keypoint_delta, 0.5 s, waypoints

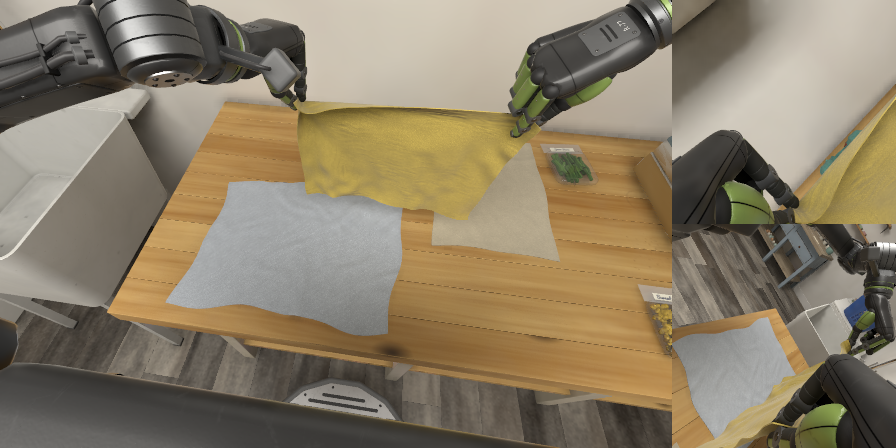R 245 273 336, -13 97 18, -96 -8 -26, 0, tips 14 39 126, 17 50 125, 7 45 63, -10 43 56, -22 42 51. L -55 272 405, 17 94 30, -43 34 -83, 0, tips 14 -37 125, 18 -50 125, 7 -45 64, -10 -43 57, -22 -42 51. Base. Head 8 56. Camera 1427, 0 83 56, 100 0 0

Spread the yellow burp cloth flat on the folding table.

R500500500504500501496499498t503524492i504481492m500500501r500500500l500500500 L499500501t502487496i501511496m500500499r500500500l501501500 B500500500 E499500
